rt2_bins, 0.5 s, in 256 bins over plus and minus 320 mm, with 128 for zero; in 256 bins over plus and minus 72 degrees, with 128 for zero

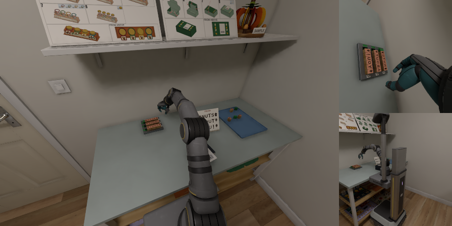R 664 -70 162, 11 -16 -98, 82 57 0, 18, tips 12 18 104, 13 61 105, 5 37 62. Base. Camera 21 128 676, 74 -28 -62, -36 -93 0

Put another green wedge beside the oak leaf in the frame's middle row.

0 125 105 136 121 122 158 197 128 128 128 128 128 128 128 128 128 128 128 128
